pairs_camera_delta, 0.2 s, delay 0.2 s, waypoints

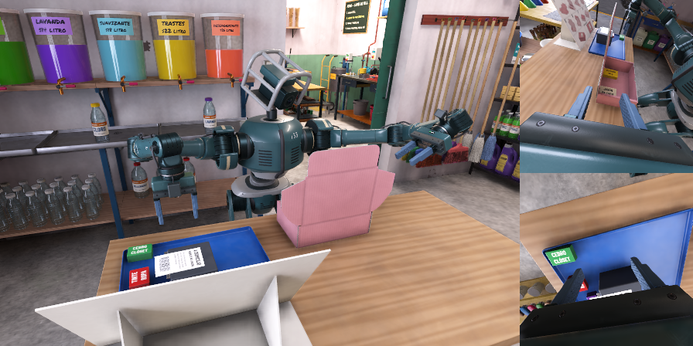R -231 124 861, 5 94 32, 95 -14 27, 84. L 454 -47 940, -82 56 -7, -33 -37 87, 50. Base. Camera 1429, 0 -92 -40

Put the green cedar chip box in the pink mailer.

R: position x=-100 y=+10 z=-21 rotation rx=+0.2 ry=-0.2 rz=+0.3 | L: position x=+0 y=+0 z=+0 rotation rx=+0.1 ry=-0.3 rz=-0.2 | base forward=+0 left=+0 turn_left=+0.0
